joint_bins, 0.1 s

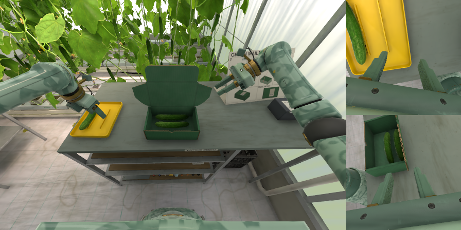R joints 69 36 -36 70 135 -115 -25, 584 -210 198, 1 72 -69, 100 -2 0, 40. L joints 80 64 -73 104 111 -100 46, 503 343 124, 17 -6 -98, -39 -92 -1, 60. Torso joints 319. Base. Head 0 49. Camera 151 0 513, 66 0 -75, 0 -100 0

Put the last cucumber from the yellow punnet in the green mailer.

128 128 128 128 128 128 128 92 126 132 129 120 126 130 129 139 128 128 128 128 128 128
